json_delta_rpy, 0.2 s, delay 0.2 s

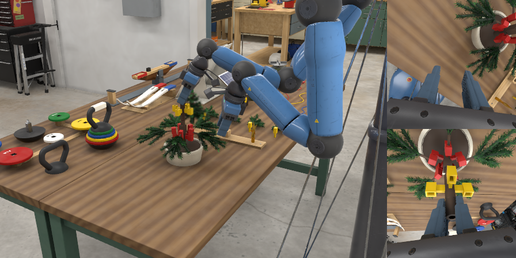R 612 61 255, 42 13 -90, -30 95 0, 18. L 381 162 223, 37 -7 -93, 49 -84 25, 40. Base. Camera -234 1297 763, 50 -77 -39, -84 -54 -1

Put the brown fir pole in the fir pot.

{"right": {"position": {"x": 0.1, "y": -0.1, "z": -5.1}, "grip": 0.00}}
